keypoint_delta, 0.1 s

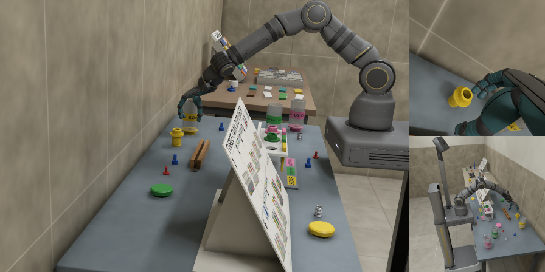R -21 425 1613, 1 100 1, -84 1 55, 52, tips 12 7 105, 20 71 105, 5 71 105. Base. Camera 539, 2 29 96, 100 -6 0

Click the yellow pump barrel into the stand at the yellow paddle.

R462522528504502502490500496t500500500i500500500m500500500
